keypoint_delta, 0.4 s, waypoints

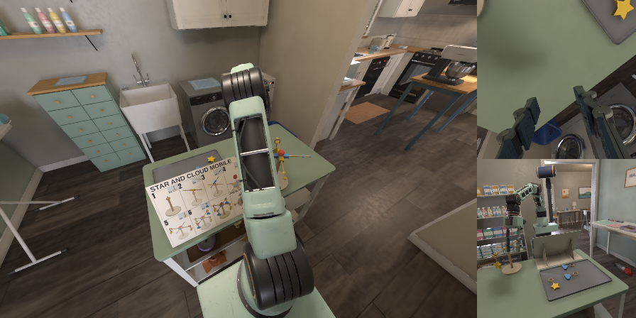R 39 484 795, 1 94 35, -100 0 5, 53. Base. Head -27 44. Camera 1589, 0 70 72, 100 0 0

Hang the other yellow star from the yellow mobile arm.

R499500500500499500500499499 B500534501
